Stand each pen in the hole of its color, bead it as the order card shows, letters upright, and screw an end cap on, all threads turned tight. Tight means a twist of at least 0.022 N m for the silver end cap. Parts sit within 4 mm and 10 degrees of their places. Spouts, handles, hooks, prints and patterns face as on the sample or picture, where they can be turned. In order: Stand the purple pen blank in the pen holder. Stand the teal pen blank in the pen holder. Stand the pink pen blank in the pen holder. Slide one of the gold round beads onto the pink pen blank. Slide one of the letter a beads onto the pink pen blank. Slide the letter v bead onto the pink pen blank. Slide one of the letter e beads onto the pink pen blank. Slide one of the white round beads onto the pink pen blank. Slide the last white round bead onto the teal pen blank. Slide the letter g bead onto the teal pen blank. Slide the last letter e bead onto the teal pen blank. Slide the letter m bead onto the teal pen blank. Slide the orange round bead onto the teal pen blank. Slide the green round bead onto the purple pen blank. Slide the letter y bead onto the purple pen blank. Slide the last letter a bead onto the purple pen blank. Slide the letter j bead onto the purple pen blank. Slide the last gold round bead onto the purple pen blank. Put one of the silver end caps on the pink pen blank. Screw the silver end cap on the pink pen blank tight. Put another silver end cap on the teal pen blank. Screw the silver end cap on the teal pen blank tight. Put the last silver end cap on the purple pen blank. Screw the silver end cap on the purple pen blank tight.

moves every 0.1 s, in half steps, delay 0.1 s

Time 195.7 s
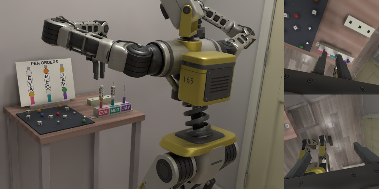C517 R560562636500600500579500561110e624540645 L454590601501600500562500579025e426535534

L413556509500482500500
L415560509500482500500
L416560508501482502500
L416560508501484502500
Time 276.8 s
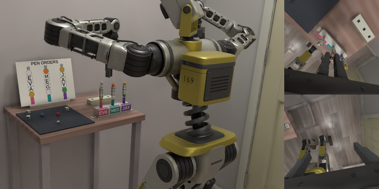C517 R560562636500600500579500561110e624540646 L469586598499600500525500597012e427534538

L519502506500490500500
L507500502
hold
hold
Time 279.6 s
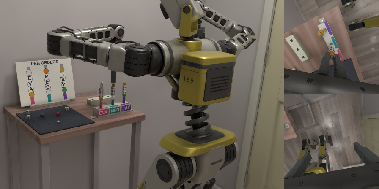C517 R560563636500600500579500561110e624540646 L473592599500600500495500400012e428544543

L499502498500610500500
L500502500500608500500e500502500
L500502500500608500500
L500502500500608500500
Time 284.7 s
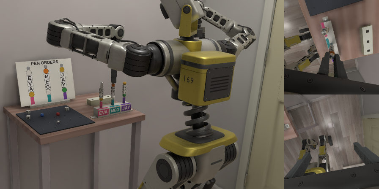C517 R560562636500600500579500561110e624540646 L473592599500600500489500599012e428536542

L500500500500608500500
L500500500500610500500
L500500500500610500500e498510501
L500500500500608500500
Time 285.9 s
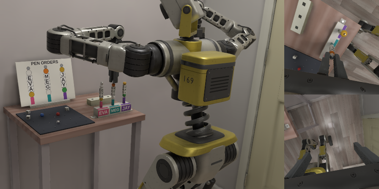C517 R560562636500600500579500561110e624540646 L473592599500600500576500435012e428543543

L500500500500608500500
L500500500500608500500
L500500500500610500500e501504502
L500500500500610500500
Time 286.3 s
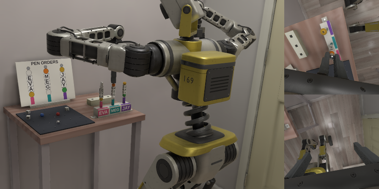C517 R560562636500600500579500561110e624540646 L473592599500600500505500400012e427544543

L500500500500608500500
L500500500500608500500
L500500500501610502500
L500500500501610502500e500500500
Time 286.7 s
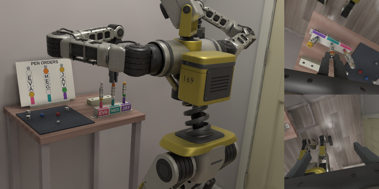C517 R560563636500600500579500561110e624540646 L473592599500600500432500427012e427546543

L500500500500608500500
L500500500500608500500
L500500500500602500510
L500500500500564500509
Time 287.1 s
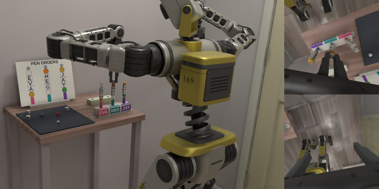C517 R560563636500600500579500561110e624540646 L473592599500600500400500498012e427547543

L500500500500524500500
hold
L500500500500492500500
L500500500500454500500
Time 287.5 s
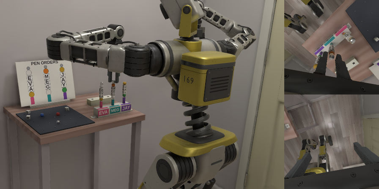C517 R560562636500600500579500561110e624540646 L473592599500600500404500527021e427548543

L500500500500414500500e499490498
L500500500500396500500
L500500500500392500500
L500500500500392500500e499492498
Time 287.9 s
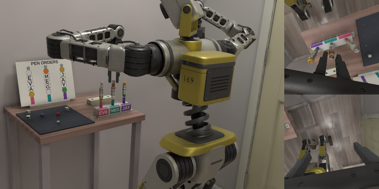C517 R560562636500600500579500561110e624540646 L473592599500600500403500476021e427547543

L500498500500390500500
L500498500500390500500
L500500500500392500500e499492498
L500500500500392500500
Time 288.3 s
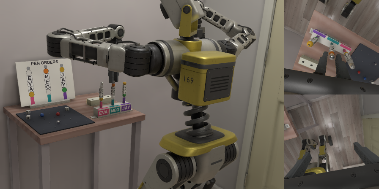C517 R560563636500600500579500561110e624540646 L473592599500600500450500413021e428545543

L500500500500390500500
L500500500499390498500e499492496
L500500500499392498500
L500500500500392500500
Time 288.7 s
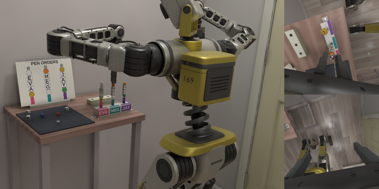C517 R560562636500600500579500561110e624540646 L473592599500600500528500404021e428544543

L500500500500392500500e502490499
L500500500500390500500
L500500500500390500500
L500500500500392500500
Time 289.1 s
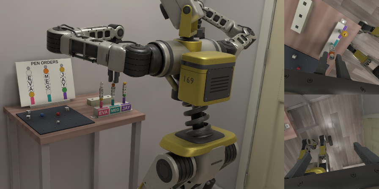C517 R560563636500600500579500561110e624540646 L473592599500600500588500453021e428542543

L500500500500392500500e502486499
L500500500500392500500
L502500499500390500500
L500500500500390500500
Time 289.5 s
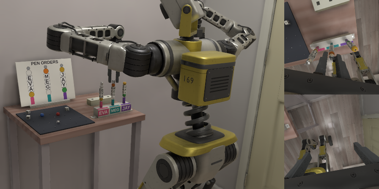C517 R560562636500600500579500561110e624540646 L473592599500600500595500531021e428540542

L500500500500392500500e501486497
L500500500500392500500
L500500500502390499500
L500500500502390499500
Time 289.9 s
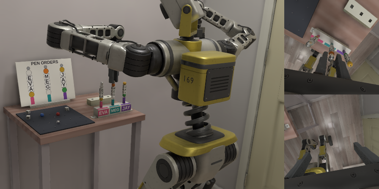C517 R560562636500600500579500561110e624540646 L473592599500600500544500590021e428537542

L500500500500398500500e501486497
L500500500500436500500
L500500500500476500500
hold
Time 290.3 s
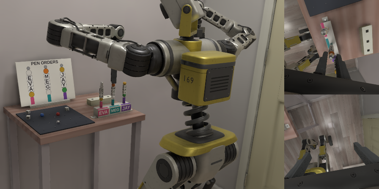C517 R560562636500600500579500561110e624540646 L473592599500600500478500598021e429535542

L500500500500500500488
hold
hold
hold
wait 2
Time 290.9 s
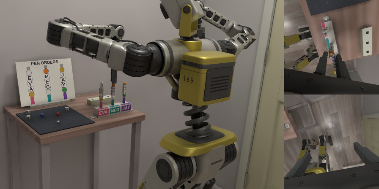C517 R560563636500600500579500561110e624540646 L473592599500600500476500597012e428535542

hold
hold
L500500500500546500500
L500500500500590500500
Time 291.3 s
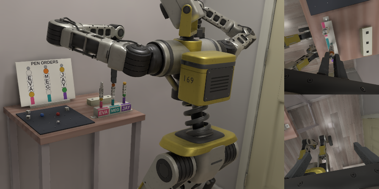C517 R560563636500600500579500561110e624540646 L473592599500600500480500598012e429535542

L500500500500608500500
L500500500500608500500e497510499
L500500500500608500500
L500500500500608500500
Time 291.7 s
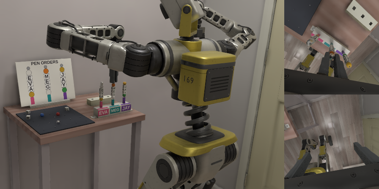C517 R560563636500600500579500561110e624540646 L473592599500600500563500578012e428538542

L500500500500608500500e501506504
L500500500498610501500
L500500500500610500500
L500500500500610500500
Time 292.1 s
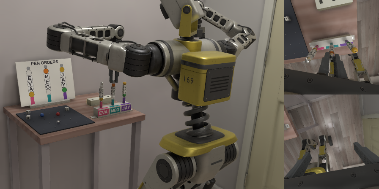C517 R560562636500600500579500561110e624540646 L473592599500600500598500518012e428540542

L500500500500608500500e501506504
L500500500500608500500
L500500500500608500500
L500500500500610500500
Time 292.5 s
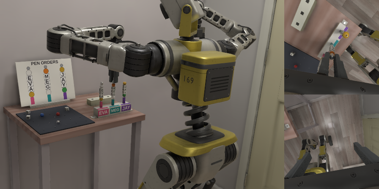C517 R560563636500600500579500561110e624540646 L473592599500600500582500442012e428542543

L500500500500610500500e501504502
L500500500500610500500
L500500500500608500500
L500500500500608500500
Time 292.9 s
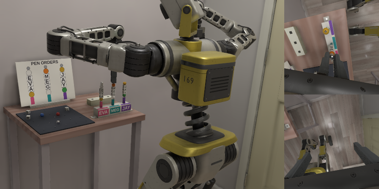C517 R560563636500600500579500561110e624540646 L473592599500600500515500401012e428544543

L500500500500608500500e501504502
L500500500500610500500
L500500500500610500500
L500500500500610500500
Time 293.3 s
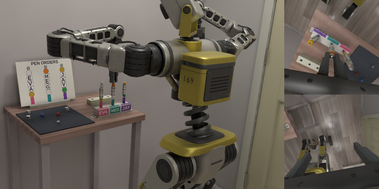C517 R560562636500600500579500561110e624540646 L473592599500600500439500421012e428545543

L500500500500608500500e500500500
L500500500500608500500
L500500500500610500500
L500500500500602500510
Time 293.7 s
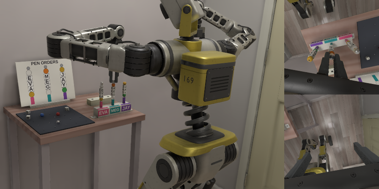C517 R560562636500600500579500561110e624540646 L473592599500600500401500488012e428546544

L500500500500564500509
L500500500500524500500
hold
L500500500500492500500
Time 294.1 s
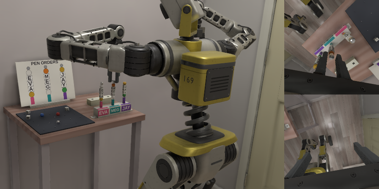C517 R560563636500600500579500561110e624540646 L473592599500600500404500527021e428548544

L499500498500454500500
L499500498500414500500e499490496
L500500500500396500500
L501500502500392500500
